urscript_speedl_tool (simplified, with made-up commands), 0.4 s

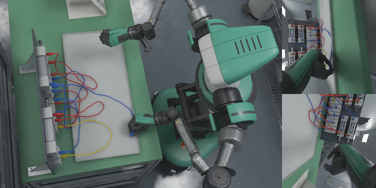R 21 1437 838, -62 53 58, -70 -3 -72, 8, tips 15 31 124, 16 64 125, 7 44 74, -10 40 66, -22 39 59. L 173 1573 422, -42 71 -56, 82 4 -57, 0, tips 15 -36 124, 16 -58 125, 7 -43 73, -10 -40 65, -21 -39 59. Base. Camera 1592, 12 93 36, 99 -13 0

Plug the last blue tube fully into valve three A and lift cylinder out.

right: speedl(in_tool([0.000, 0.000, 0.000, 0.00, 0.00, 0.00]), a=5)
right: rq_move(233)
right: set_thumb([0.000, 0.000, 0.000])
right: set_index([0.000, 0.000, 0.000])
right: set_middle([0.000, 0.000, 0.000])
right: set_ring([0.000, 0.000, 0.000])
right: set_little([0.000, 0.000, 0.000])
left: speedl(in_tool([-0.001, 0.002, 0.002, 0.00, 0.00, 0.00]), a=5)
left: rq_move(255)
left: set_thumb([0.000, -0.012, -0.004])
left: set_index([0.002, 0.006, -0.003])
left: set_middle([0.000, 0.000, -0.006])
left: set_ring([0.000, 0.000, -0.006])
left: set_little([0.002, -0.003, -0.003])
set_base([0.000, 0.000, 0.000])
